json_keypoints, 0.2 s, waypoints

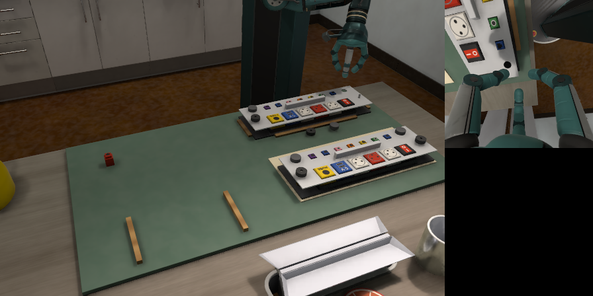R -51 335 861, 0 0 -100, -93 -36 0, 40, tips 0 -28 152, 24 14 153, -24 14 152. Base. Camera 1134 798 1457, -61 -51 -61, -64 77 -1
{"arm": {"points": [-50.7, 335.2, 980.7, -23.1, 345.5, 860.6, -78.8, 324.2, 860.8], "thumb": [0.0, -28.5, 152.4], "index": [24.2, 14.0, 152.7], "middle": [-24.2, 14.0, 152.1]}, "base": [0.0, 0.0, 0.000]}

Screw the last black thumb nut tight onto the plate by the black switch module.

{"arm": {"points": [-20.4, 339.7, 985.6, 7.0, 349.9, 865.5, -48.6, 328.8, 865.7], "thumb": [0.0, -26.9, 151.9], "index": [23.9, 13.5, 152.2], "middle": [-23.2, 13.9, 152.0]}, "base": [-0.2, 0.0, 0.000]}
